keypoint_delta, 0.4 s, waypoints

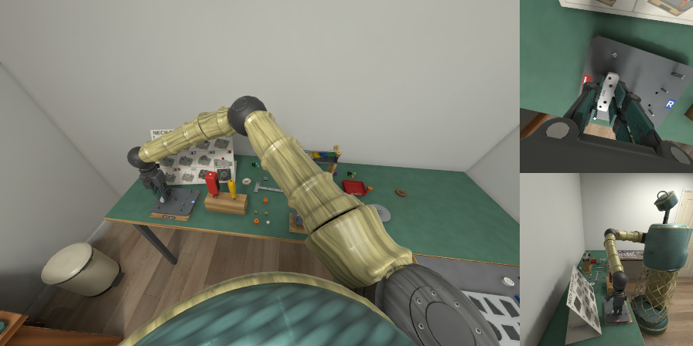R -471 663 538, 1 100 0, 99 -1 -12, 20. Base. Head -24 44. Camera 726, 0 69 72, 100 0 0

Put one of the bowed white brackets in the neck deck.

R500508500520500498481500503 B500500500
